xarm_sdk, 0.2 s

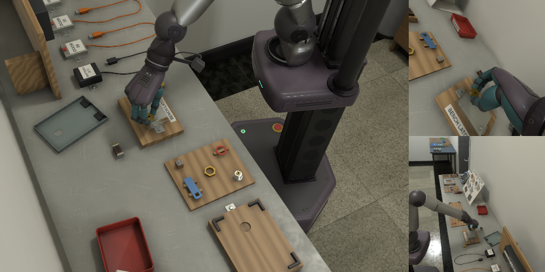R 491 216 59, -1 -1 -100, 70 71 -1, 16, tips 13 31 124, 24 62 125, 6 62 124, -10 43 56, -22 42 51. Base. Camera 527 983 1013, -14 -58 -80, -99 16 6
arm.set_servo_cartesian([490.8, 216.0, 59.4, -179.2, -0.3, 135.6])
arm.set_gripper_position(139)
arm.move_thumb(13.3, 31.4, 123.9)
arm.move_index(23.9, 62.3, 124.6)
arm.move_middle(6.4, 61.9, 124.4)
arm.move_ring(-10.5, 42.8, 55.7)
arm.move_little(-21.9, 41.8, 50.9)
base.move(0.0, 0.0, 0.0)

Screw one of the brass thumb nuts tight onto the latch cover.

arm.set_servo_cartesian([491.0, 216.7, 59.7, -179.6, 0.0, 118.7])
arm.set_gripper_position(6)
arm.move_thumb(18.6, 53.7, 116.0)
arm.move_index(22.1, 53.2, 121.5)
arm.move_middle(6.0, 53.2, 120.6)
arm.move_ring(-10.7, 43.0, 55.4)
arm.move_little(-21.5, 41.8, 50.9)
